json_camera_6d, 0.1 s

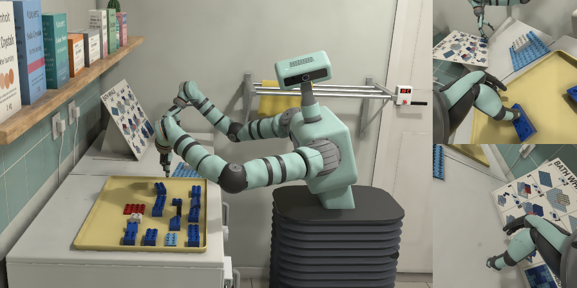R -205 -59 2187, -3 95 30, -85 13 -51, 64, tips 13 1 104, 18 78 105, 3 78 105. L -177 95 1717, -3 96 29, 26 29 -92, 32, tips 13 -9 105, 13 -70 106, 5 -37 62. Base. Camera 1527, 4 -95 -30
{"right": {"position": [-0.205, -0.059, 2.187], "rotation": [0.526, 0.267, -0.807, -0.850, 0.134, -0.510], "gripper": 0.064, "thumb": [0.013, 0.001, 0.104], "index": [0.018, 0.078, 0.105], "middle": [0.003, 0.078, 0.105]}, "left": {"position": [-0.177, 0.095, 1.717], "rotation": [0.966, -0.046, 0.254, 0.256, 0.286, -0.924], "gripper": 0.032, "thumb": [0.013, -0.009, 0.105], "index": [0.013, -0.070, 0.106], "middle": [0.005, -0.037, 0.062]}, "base": [0.000, 0.000, 0.000]}

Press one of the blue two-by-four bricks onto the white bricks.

{"right": {"position": [-0.204, -0.059, 2.188], "rotation": [0.526, 0.267, -0.807, -0.850, 0.133, -0.510], "gripper": 0.064, "thumb": [0.012, 0.000, 0.104], "index": [0.018, 0.077, 0.106], "middle": [0.003, 0.077, 0.105]}, "left": {"position": [-0.177, 0.095, 1.714], "rotation": [0.966, -0.045, 0.253, 0.255, 0.285, -0.924], "gripper": 0.036, "thumb": [0.013, -0.005, 0.105], "index": [0.013, -0.074, 0.106], "middle": [0.005, -0.037, 0.062]}, "base": [0.000, 0.000, 0.000]}
